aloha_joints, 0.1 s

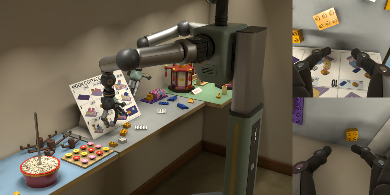R joints 93 12 -110 75 -63 4 39, 626 -25 869, 14 12 -98, -43 90 5, 37, tips 0 -28 145, 23 101 131, 0 27 147, -23 100 132. L joints 91 70 -108 106 -73 -2 35, 451 399 848, -1 -5 -100, 1 100 -5, 38, tips 0 29 145, 23 -103 129, 0 -27 146, -23 -102 129. Torso joints 730. Base. Camera -747 1800 1603, 54 -78 -32, -82 -57 0
[1.594, 1.225, -1.879, 1.857, -1.267, -0.028, 0.614, 0.30, 0.000, 0.029, 0.145, 0.023, -0.103, 0.129, 0.000, -0.027, 0.146, -0.023, -0.102, 0.129, 1.629, 0.216, -1.911, 1.308, -1.092, 0.067, 0.677, 0.30, 0.000, -0.028, 0.145, 0.023, 0.101, 0.131, 0.000, 0.027, 0.147, -0.023, 0.100, 0.132, 0.730, 0.000, 0.000, 0.000]

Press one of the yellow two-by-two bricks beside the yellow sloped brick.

[1.595, 1.225, -1.878, 1.859, -1.268, -0.029, 0.615, 0.30, 0.000, 0.028, 0.145, 0.023, -0.102, 0.130, 0.000, -0.026, 0.146, -0.023, -0.102, 0.129, 1.594, 0.153, -1.915, 1.245, -1.077, 0.053, 0.682, 0.29, 0.000, -0.028, 0.145, 0.023, 0.102, 0.129, 0.000, 0.026, 0.147, -0.023, 0.104, 0.128, 0.730, 0.000, 0.000, 0.000]
